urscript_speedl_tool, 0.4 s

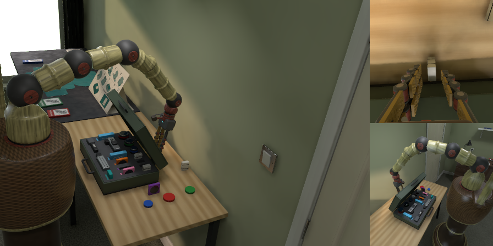R -26 1119 1747, -21 97 -10, 45 0 -89, 36. Base. Camera 1209, 5 48 87, 99 -10 0

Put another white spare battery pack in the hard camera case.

speedl(in_tool([-0.002, 0.000, 0.066, 0.00, 0.02, 0.00]), a=5)
rq_move(237)
set_base([0.000, 0.000, 0.000])
